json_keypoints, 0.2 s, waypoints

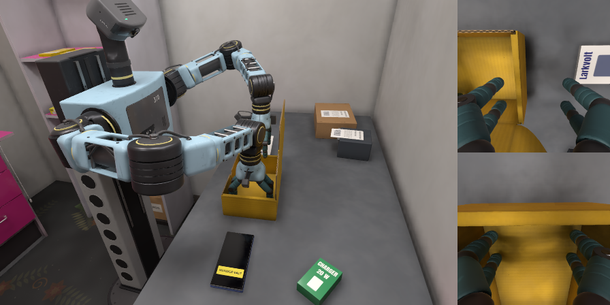R 436 -35 808, -1 0 -100, -100 -6 1, 96, tips 18 -56 131, 19 56 131, -19 56 131, -19 -56 131. L 429 165 874, 1 -3 -100, -5 100 -3, 78, tips 19 46 130, 19 -48 130, -19 -48 131, -19 48 131. Base. Camera 593 -656 1342, -29 82 -50, 95 29 -7
{"right": {"points": [436.6, -34.6, 928.4, 493.9, -31.1, 808.1, 378.0, -38.5, 808.8], "thumb": [18.2, -56.0, 131.0], "index": [18.6, 56.2, 130.7], "middle": [-18.6, 56.3, 131.2], "ring": [-18.6, -56.1, 131.3]}, "left": {"points": [427.8, 168.8, 993.5, 426.7, 214.1, 872.0, 431.7, 116.2, 875.0], "thumb": [18.6, 46.4, 130.3], "index": [18.6, -47.9, 130.5], "middle": [-18.6, -48.1, 130.7], "ring": [-18.6, 47.9, 130.6]}, "base": [0.0, 0.0, 0.000]}

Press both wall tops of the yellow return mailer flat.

{"right": {"points": [435.5, -34.2, 955.0, 492.7, -30.9, 834.7, 376.8, -38.3, 835.4], "thumb": [18.1, -56.0, 131.0], "index": [18.6, 56.4, 130.6], "middle": [-18.6, 56.2, 131.2], "ring": [-18.6, -56.7, 131.0]}, "left": {"points": [425.6, 168.1, 1007.0, 435.4, 214.8, 886.0, 418.6, 115.8, 888.1], "thumb": [18.6, 47.7, 131.0], "index": [18.6, -48.4, 131.4], "middle": [-18.6, -48.3, 131.9], "ring": [-18.6, 48.5, 131.5]}}
